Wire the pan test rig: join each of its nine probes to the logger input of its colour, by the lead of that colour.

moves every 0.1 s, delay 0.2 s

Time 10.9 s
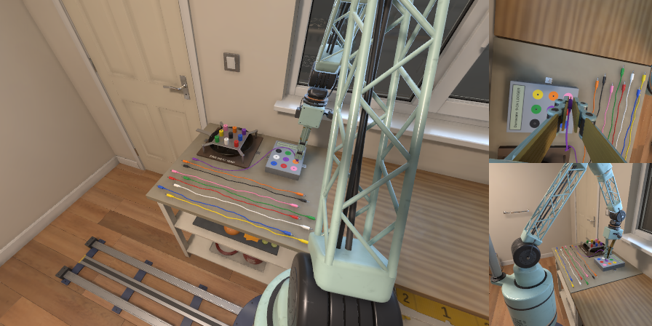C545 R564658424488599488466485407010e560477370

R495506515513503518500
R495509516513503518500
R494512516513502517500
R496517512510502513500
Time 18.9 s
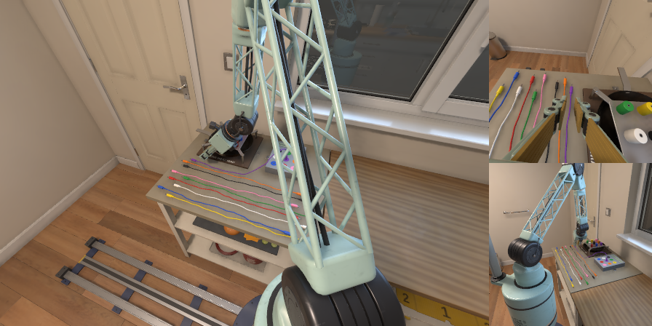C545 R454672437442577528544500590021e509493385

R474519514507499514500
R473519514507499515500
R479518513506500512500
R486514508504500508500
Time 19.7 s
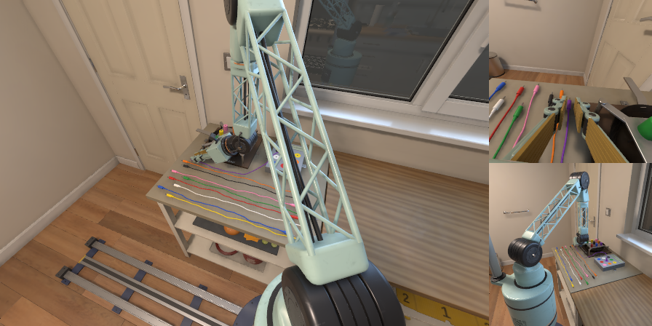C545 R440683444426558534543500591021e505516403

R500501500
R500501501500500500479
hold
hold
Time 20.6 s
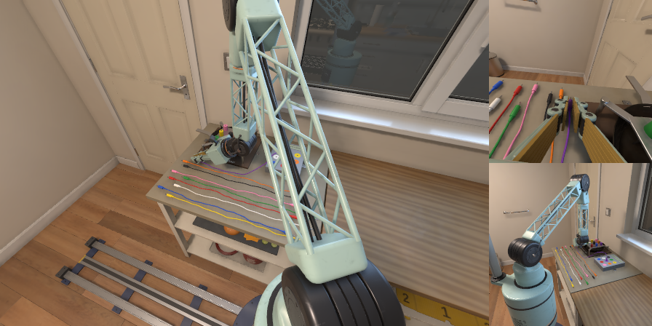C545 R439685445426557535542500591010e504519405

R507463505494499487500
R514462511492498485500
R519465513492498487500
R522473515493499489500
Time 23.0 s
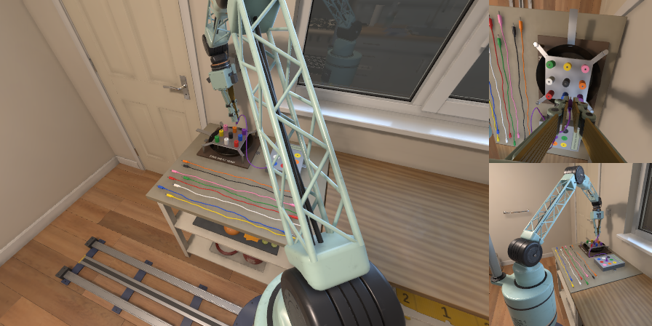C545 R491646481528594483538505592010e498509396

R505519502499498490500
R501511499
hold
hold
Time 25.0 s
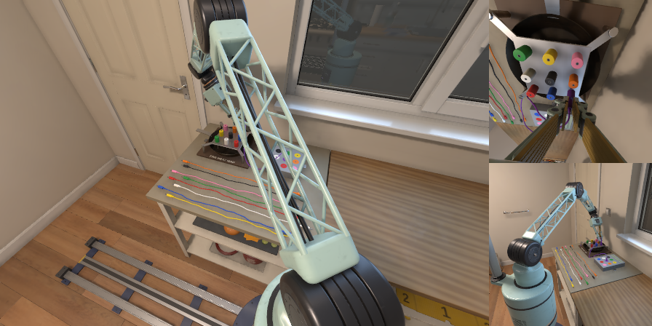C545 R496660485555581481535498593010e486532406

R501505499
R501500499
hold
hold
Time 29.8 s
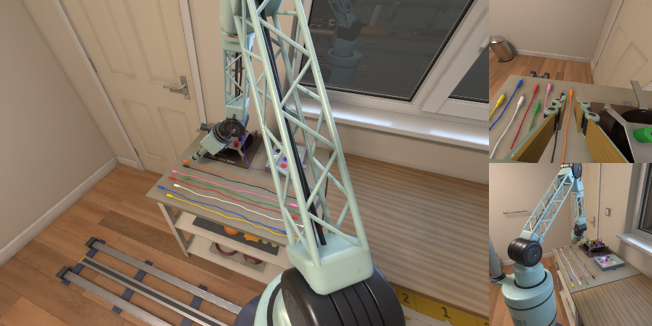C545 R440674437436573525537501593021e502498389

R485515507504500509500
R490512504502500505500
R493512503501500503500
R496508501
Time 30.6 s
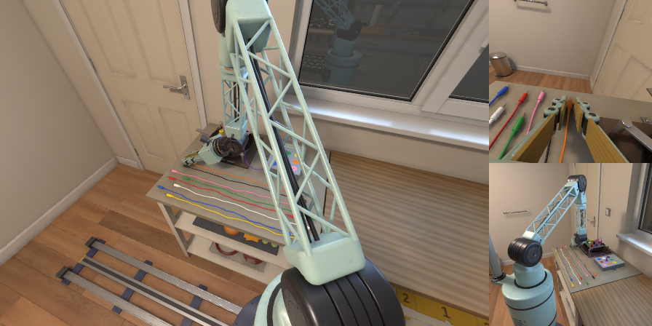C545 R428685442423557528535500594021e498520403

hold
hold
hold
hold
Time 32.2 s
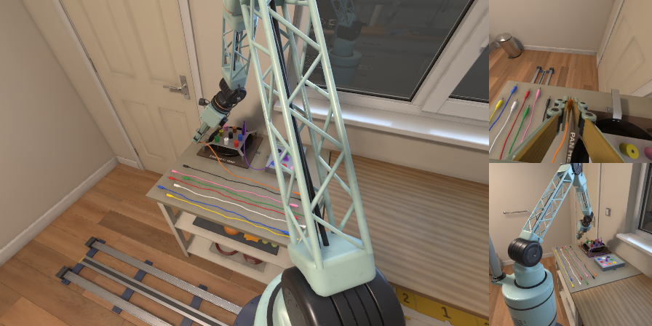C545 R443659455444582511532510594010e507491384

R523484518494498490500
R524484519494498489500
R524486520494499486500
R524488521493499484500
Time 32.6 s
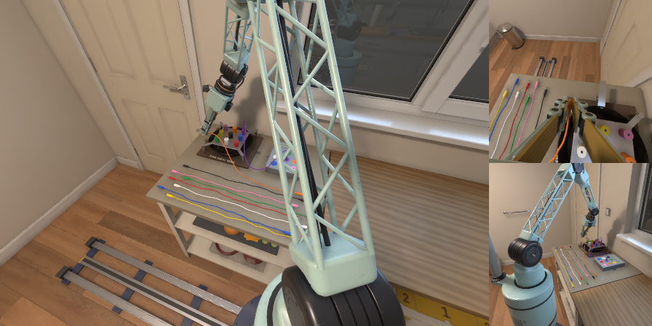C545 R453652462455589502531514594010e511490383

R525489522493498481500
R526492523494498477500
R525494523495498474500
R524499524495498470500
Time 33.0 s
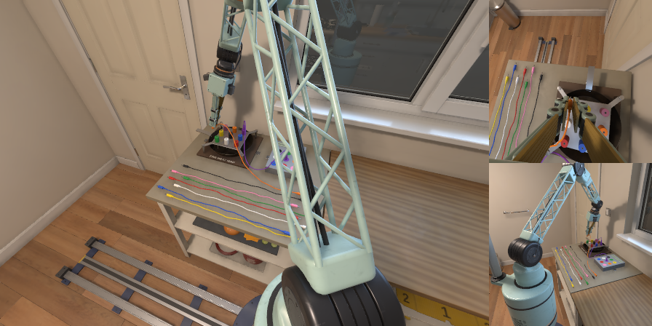C545 R465646472477597491533517593010e509494386

R524503524495498467500
R521507523496497466500
R519510520496497468500
R517512518497497471500
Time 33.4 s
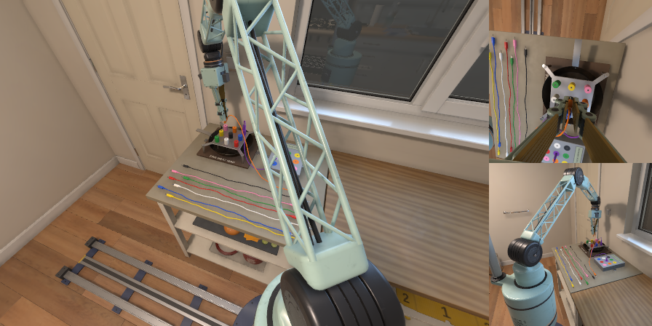C545 R476645483517597483537510592010e498508395

R512518513498497478500
R507522506498498485500
R503517501
hold
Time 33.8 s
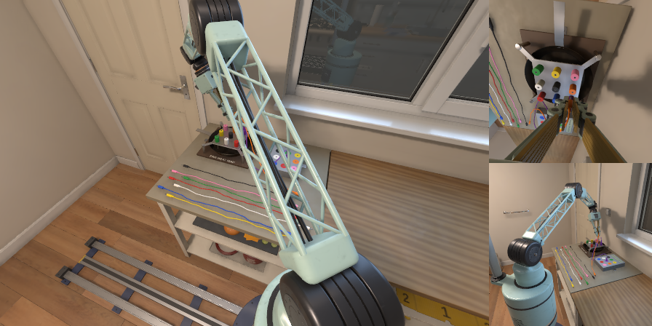C545 R483650490549584479536501593010e484532405

R499501498500499500500
hold
hold
hold
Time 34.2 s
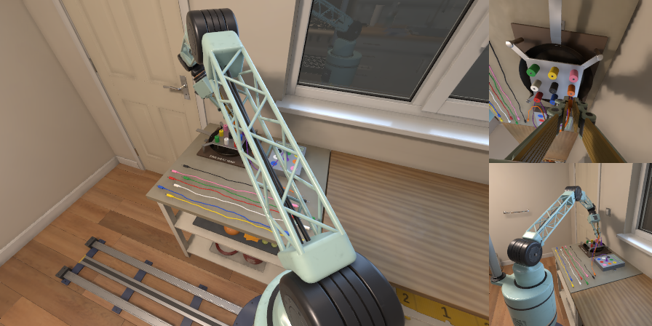C545 R483653490554582480535500594010e480538407

hold
R500500500
hold
R500503500
R500506501
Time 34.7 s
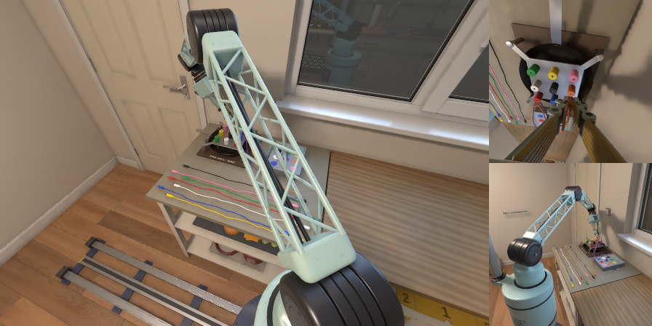C545 R483653490553582480535500594010e480538407

R500506501
R500505500
R500505500
R500506500
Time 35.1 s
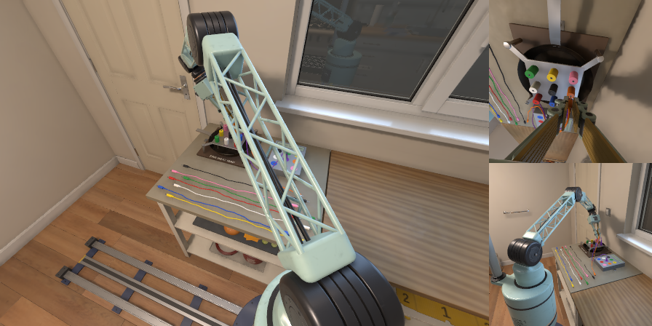C545 R483655490553582479535501594010e480540408

R500507500
R500508500
R500510500
R500510500
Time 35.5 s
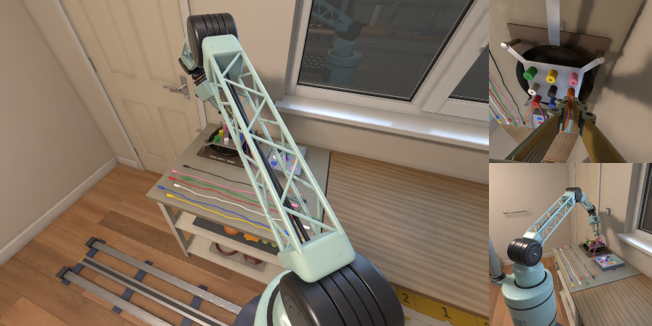C545 R483658490554582479535500594010e480541408

R500511500
R500512500
hold
hold
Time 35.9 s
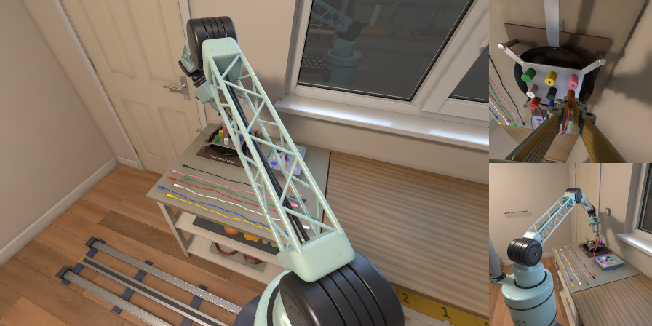C545 R483660490554581479535500594010e479543409

R501505500
R501500500
R501499500
hold
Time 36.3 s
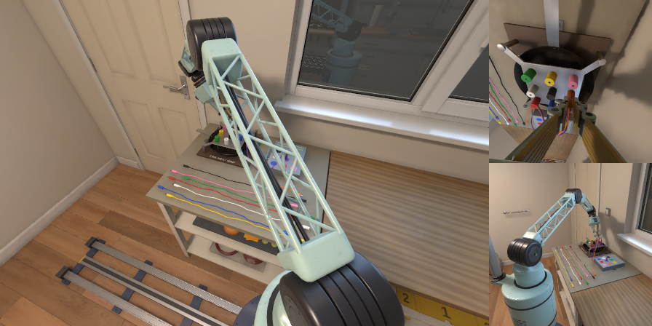C545 R483659490554581479535500594010e479543409

hold
R500499500500500499510
hold
hold
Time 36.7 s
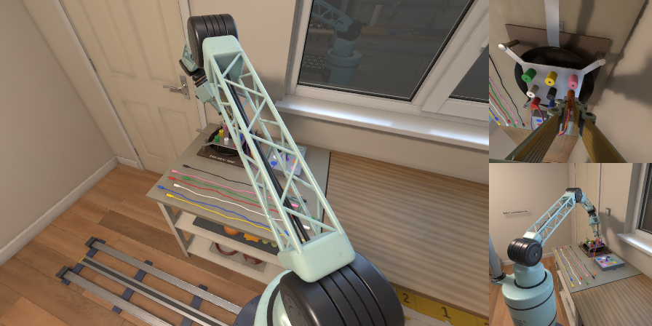C545 R483659490553582479535501593010e480542408

hold
hold
hold
hold
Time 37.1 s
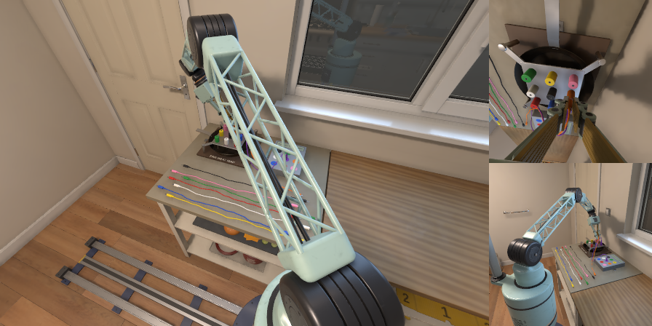C545 R483659490553582480535500594015e480541408

hold
R499495500
R496482502
R494466501499499501500
R494451498496495501500
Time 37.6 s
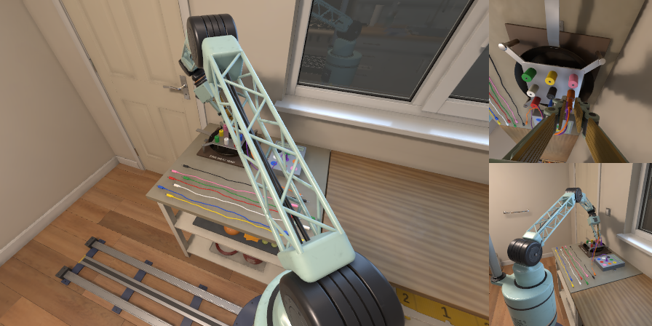C545 R483658490554582480535500594021e480541408

R502451488492489503500
R513467474485480505500
R525484465479473507500
R528494462477471507500
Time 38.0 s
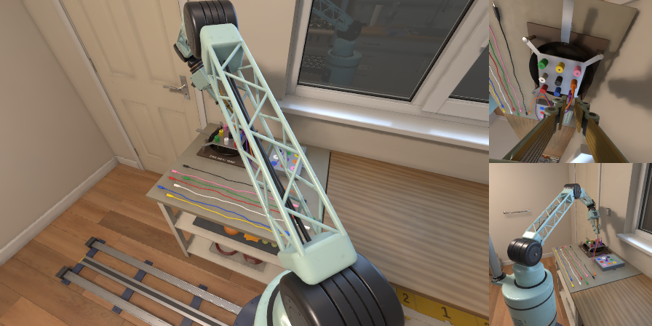C545 R482641488553582480527506596021e481531404

R529497461477472507500
R528499461477472508500
R529501461477472509500
R529504461477472509500
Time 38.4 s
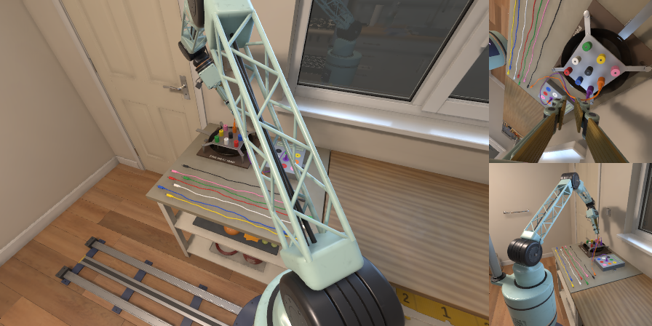C545 R493636473554581478484536592021e487513395

R529508461477472509500
R528512461477473509500
R529515461477473509500
R529517462477473510500
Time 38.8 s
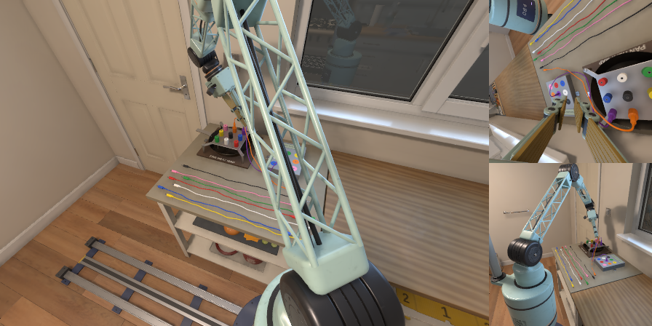C545 R505638456554580475443557559021e494501388

R529520461477473510500
R528522461478472510500
R528524461478472511500
R529526461477473511500
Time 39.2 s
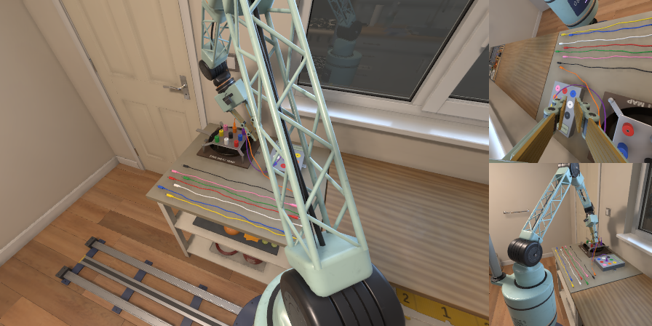C545 R517645439554579472420559510021e499495384

R529527461477473511500
R528529461478473511500
R528529461478474512500
R528530463479474512500
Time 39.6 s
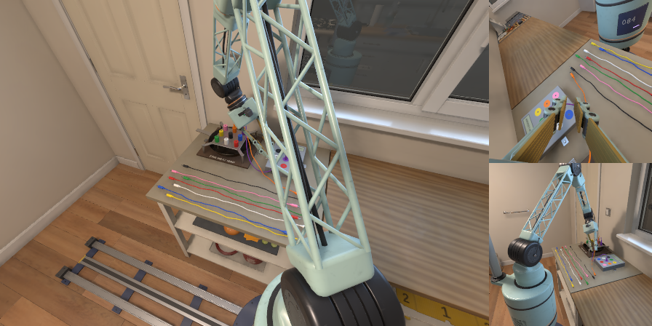C545 R530656422554578469419540458021e504493384

R524526468482477510500
R518520475486483507500
R510512485491490505500
R504505494
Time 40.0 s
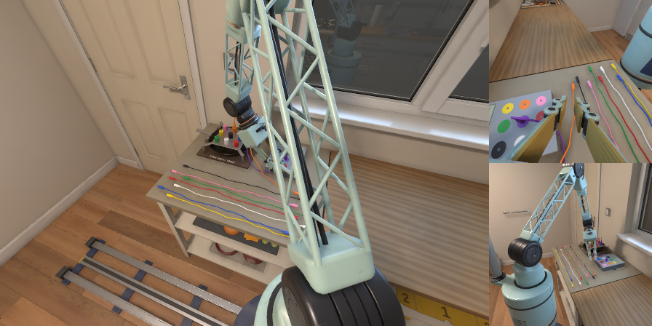C545 R542669406554577466439509422021e508496388

hold
R500500500500500500500
R500500500
R504503498499500498500
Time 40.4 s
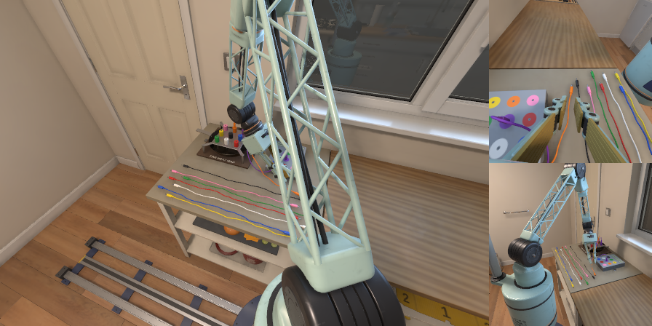C545 R544672402554577465446500416021e509497389

R512509493496501494500
R520515488493501490500
R525519485491500487500
R524519485492500487500
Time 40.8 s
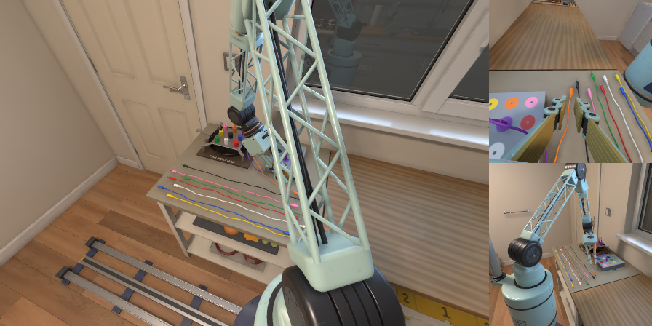C545 R547673401557574463446500416021e509500392

R517516489495500490500
R511512492498500494500
R507512495499499498500
R505510497
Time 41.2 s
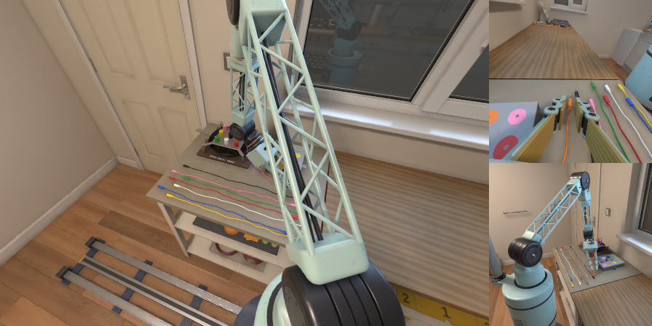C545 R556681395567559455445499417021e506517404

R502505498
hold
hold
R500500500500500500479
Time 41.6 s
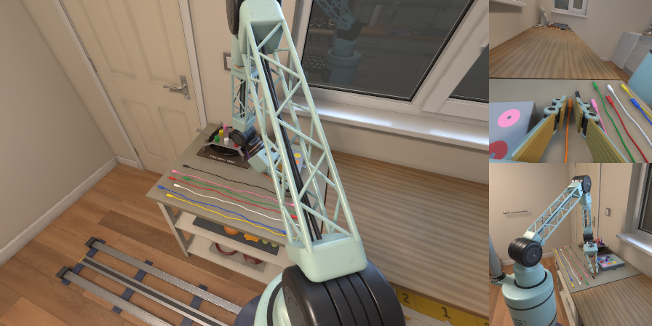C545 R558685393568557455445499416021e506521406

hold
hold
hold
hold
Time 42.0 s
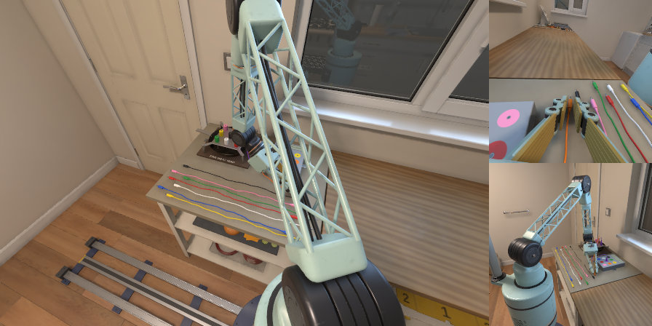C545 R558685393568557455445499416012e506521406

hold
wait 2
R501487501502500504500
R502474502504500509500
R503469506507500515500
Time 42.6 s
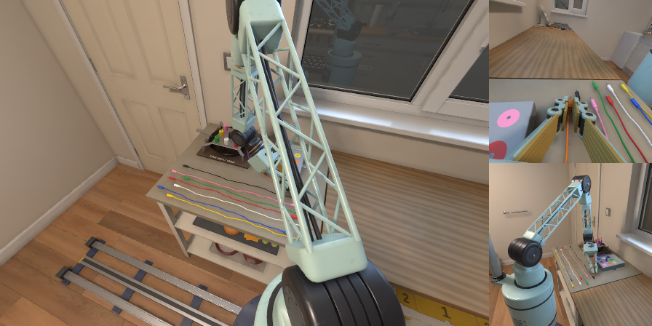C545 R558685393568558455445499416010e506521406

R504472512507499518500
R505473514507500518500
R505475518508500520500
R506476525510499524500
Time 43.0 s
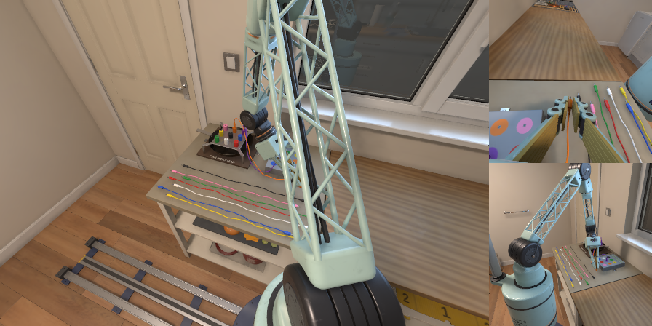C545 R560672397554575463448496415010e517500393

R507478529511498526500
R508482527512499525500
R507487525511499522500
R507491522510498520500
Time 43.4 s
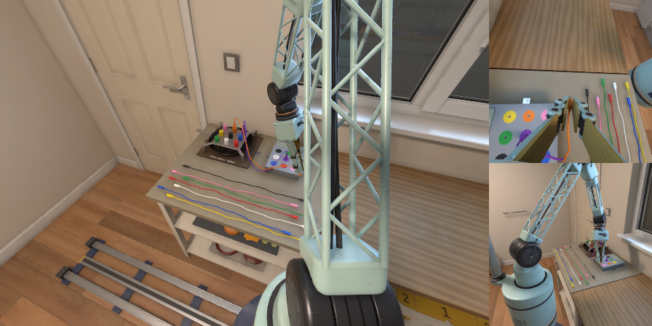C545 R562662407526593475452491413010e537480376

R506494520510498519500
R506497518510499518500
R505499517509499517500
R505501516509499517500
